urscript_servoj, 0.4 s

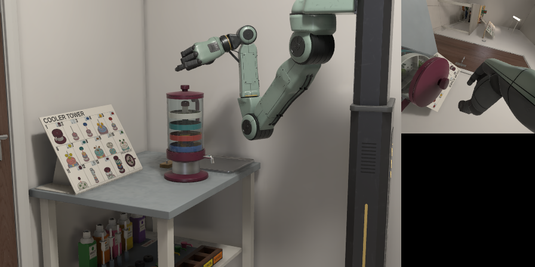R joints 37 38 136 65 -108 -79, 578 -128 425, 88 -16 -44, 18 98 0, 33, tips 19 20 148, 19 92 150, 8 52 89, -13 49 80. Torso joints 593. Camera -238 1842 548, 35 -92 -17, -93 -36 -1
servoj([0.6483, 0.6573, 2.3819, 1.1301, -1.8897, -1.3825])
rq_move(183)
set_thumb([0.019, 0.020, 0.148])
set_index([0.019, 0.092, 0.150])
set_middle([0.008, 0.052, 0.089])
set_ring([-0.013, 0.049, 0.080])
set_torso([0.593])

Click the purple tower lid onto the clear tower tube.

halt
